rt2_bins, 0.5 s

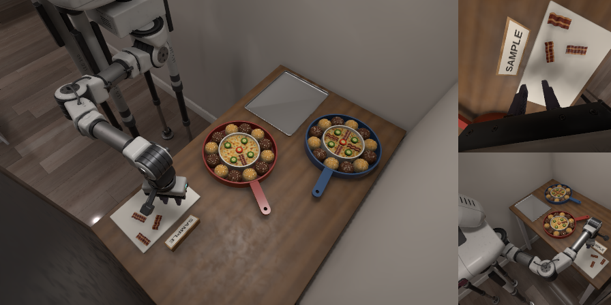R 696 -338 78, 0 0 -100, -82 -57 0, 30. Camera 1032 -456 830, -36 40 -84, 75 66 0

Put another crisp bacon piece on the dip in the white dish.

0 119 86 117 128 129 112 186
